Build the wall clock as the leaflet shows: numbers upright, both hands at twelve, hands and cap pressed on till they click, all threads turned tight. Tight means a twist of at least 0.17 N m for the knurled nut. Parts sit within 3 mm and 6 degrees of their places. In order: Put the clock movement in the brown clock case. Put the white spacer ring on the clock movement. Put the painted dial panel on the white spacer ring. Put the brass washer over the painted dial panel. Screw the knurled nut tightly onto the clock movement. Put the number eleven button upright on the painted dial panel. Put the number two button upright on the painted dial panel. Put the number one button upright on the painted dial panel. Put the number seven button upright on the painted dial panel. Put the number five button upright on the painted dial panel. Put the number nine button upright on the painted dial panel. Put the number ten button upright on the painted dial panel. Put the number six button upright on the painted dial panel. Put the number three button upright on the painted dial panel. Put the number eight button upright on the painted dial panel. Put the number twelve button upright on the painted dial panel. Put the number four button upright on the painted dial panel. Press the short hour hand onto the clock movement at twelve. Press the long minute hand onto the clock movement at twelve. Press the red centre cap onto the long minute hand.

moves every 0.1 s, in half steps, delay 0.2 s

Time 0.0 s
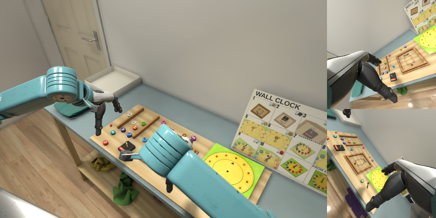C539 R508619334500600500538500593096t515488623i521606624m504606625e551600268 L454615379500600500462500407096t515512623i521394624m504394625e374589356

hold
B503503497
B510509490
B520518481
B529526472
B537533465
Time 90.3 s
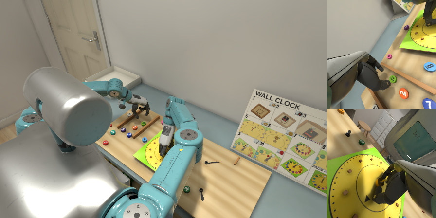C539 R499691409498600500459500409017t517524606i517569608m507544574e518632365 L467681463500600500410500456021t515478624i515428626m506456574e372633446

hold
hold
R501498502500502500500t500502500i500498500
R503496500500504500500t501505500i501495500
R502498499500510500500
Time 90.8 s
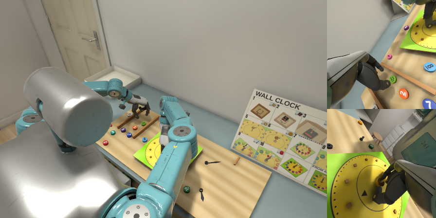C539 R499691409500600500476500403017t517524606i517569608m507544574e514630367 L467681462500600500410500456021t515478624i515428626m506456574e372633446

R500500500500520500500i500495500
R500500503500552500500t500502500i500495500
R501500502500586500500t500501499i501497499
R502502503500602500500t501508496i502491495m500500497e577508453
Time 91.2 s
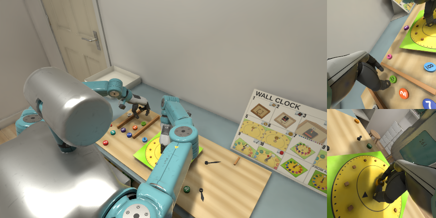C539 R500691409500600500468500405010t518528607i518564608m507544574e515630366 L467681462500600500410500456021t515478624i515428626m506456574e372633446

R502502503500604500500t501515493i503485491
R504500502500606500500t502516492i503484490m500500497
R503500500501606502500t502518492i504481490m500500497e588504422
R503500500501606502500t501518491m500500497
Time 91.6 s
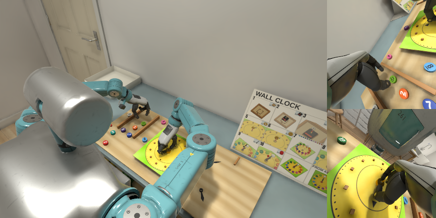C539 R500691409501600500415501447009t518529606i518563608m507544572e529632358 L467681462500600500410501456021t515478624i515428626m506456574e372633446

R503500500501604502500m500500497e567488420
R504500499501602502500i504482489m500500497
R504502499501598502500e542456443
R502502499501584502500m500500497
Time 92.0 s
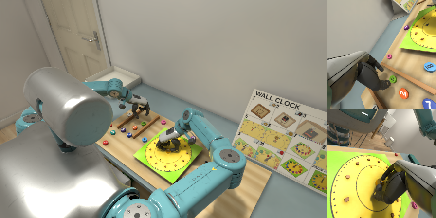C539 R500691410501600500402501521009t519529607i518563608m507544568e545631342 L467681462500600500410500456021t515478624i515428626m506456574e372633446

R502500499503570500500
R502500499501564502500e504442495
R500502497501562502500m500501498
R500502497500564500500
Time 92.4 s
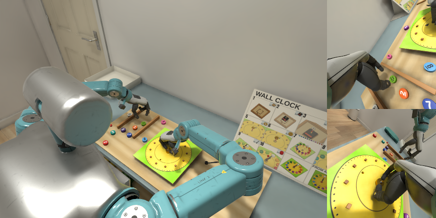C539 R501691409501600500433501575009t519529607i518563608m507544565e552622333 L467681462500600500410500456021t515478624i515428626m506456574e372633445

R500502497498566501500
R500502497500572500500
R499500498500586500500e487534523
R499500498501600502500
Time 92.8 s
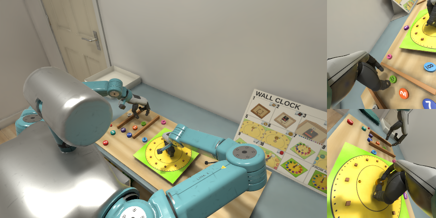C539 R501691409501600500474501597009t519529607i518563608m507545563e552618333 L467681462500600500410500456021t515478624i515428626m506456574e372633446

R499500498502606499500e461528561
R499500498502606499500
R499500498500606500500
R499500498499606498500e433532567
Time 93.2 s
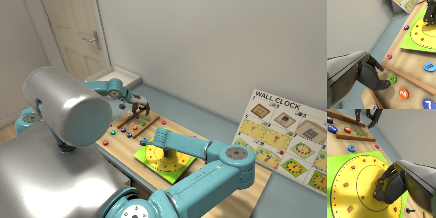C539 R501691408500600500541500591009t519529607i518563609m507545563e547624341 L467681462500600500410500456021t515478624i515428626m506456574e372633446

R496502498497606500500e427508566
R496500498499604498500e430496559
R496500498499594498500
R496500498497574500500
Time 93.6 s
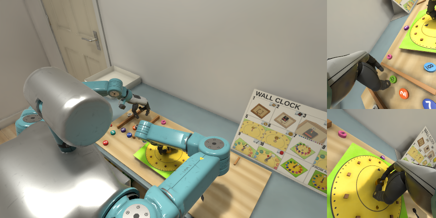C539 R501691408499600501593500537009t519529607i518563609m507545563e534629354 L467681462500600500410500456021t515478624i515428626m506456574e372633446

R499500498497542500500
R499500498
hold
hold
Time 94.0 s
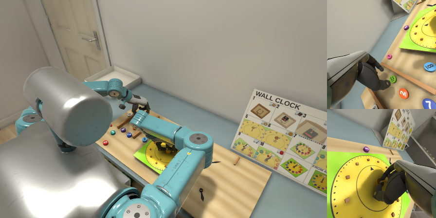C539 R501691408500600500599500486009t519529607i518563609m507545563e525632361 L467681462500600500410500456021t515478624i515428626m506456574e372633446

R499500498500496500500t499512495i503487493e503486500
R500500500500488500500t500503499i501497499e507478499
R500500500500466500500t500499500i500501500
R501500502498442501500t500498500i499502500
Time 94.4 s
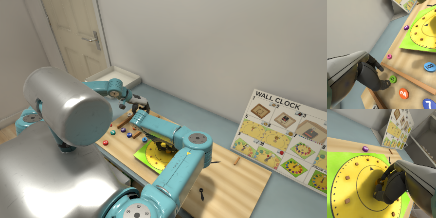C539 R501691408501600500599499486009t519530607i518563609m507545563e525631361 L467681463500600500410500456021t515478624i515428626m506456574e372633446

R503500500498418501500t499497500i499502500e547468469
R503500500500400500500t499497500i499502500
R501500502500392500500t499495500i499505499m500499503e566462444
R501500502500390500500t499497500i500504499m500499506
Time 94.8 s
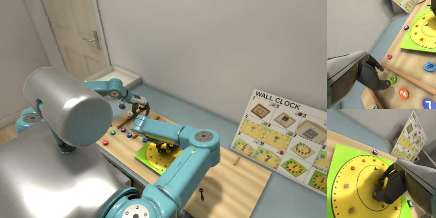C539 R501691408500600500597500525012t519528607i517565609m507545563e531626357 L467681463500600500410500456021t515478624i515428626m506456574e372633446

R501500502498392501500t499499500e562470430
R501500502498392501500m500500506
R501500504501390502500m500500506e542470437
R500500503500394503500i500499500
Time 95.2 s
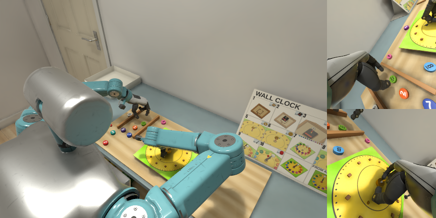C539 R501691408501600499549500587018t518524607i517570608m507544568e544619345 L467681463500600500410500456021t515478624i515428626m506456574e372633446

R502498503500418503500
R502498503501442502500
R500500503501454502500
R500500503498456501500
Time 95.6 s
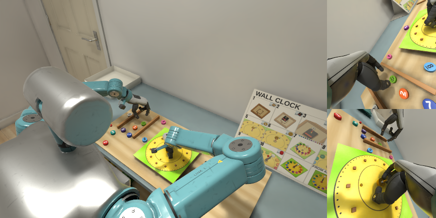C539 R501691409501600500478501598017t517524607i517569608m507543574e550612335 L467681462500600500410500456021t515478624i515428626m506456574e372633445

R501498504500454500500e493488508
R501498504502452499500e511542494
R500502500500450500500e521580484
R500502500498448501500e513588490
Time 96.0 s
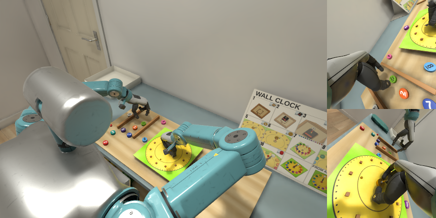C539 R501691409501600500447500585017t517524607i517569608m507544574e548607337 L467681463500600500410500456021t515478624i515428626m506456574e372633445

R498500501500442500500e498584504
R498500501500424500500e480580523
R499500498500402500500
R496502498500392500500
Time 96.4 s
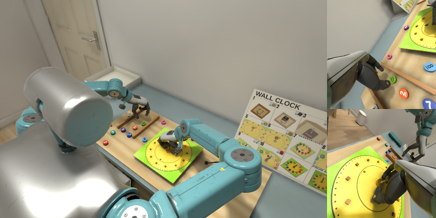C539 R501691410500600500419500558017t517524607i517569608m507544574e550624335 L467681462500600500410500456021t515478624i515428626m506456574e372633446

R496500501499390498500
R496500501500390497500
R496500498500390497500e410488583
R499500498500390497500
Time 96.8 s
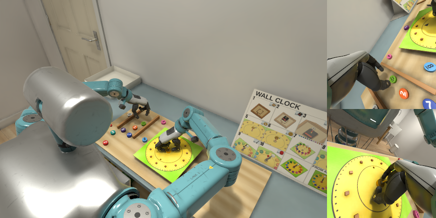C539 R500691409500600500401500487017t517524607i517569608m507544574e539633348 L467681463500600500410500456021t515478624i515428626m506456574e372633446

R500500500499390496500
R499500498499400496500
R502498499501416494500
R503498500502450496500
